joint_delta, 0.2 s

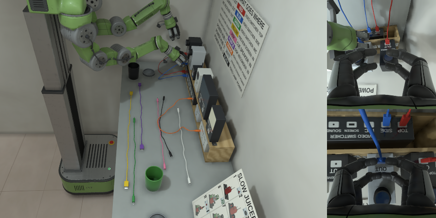R joints -44 21 41 28 -28 -59 -17, 671 189 163, 83 6 -56, -6 100 2, 15, tips 18 -15 130, 18 16 130, -18 6 129, -18 -6 129. L joints 16 -10 85 47 52 -118 -72, 604 298 278, 47 -8 -88, 17 99 0, 18, tips 18 17 131, 18 -17 131, -18 -17 130, -18 16 131. Torso joints 806. Base. Camera 318 -1247 1070, 12 73 -68, 99 -8 9

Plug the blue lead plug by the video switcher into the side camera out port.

R504512490493498507497486t500507496i500488494m500490494r500510494 L500501500500500500500500t500500500i500500500m500500500r500500500
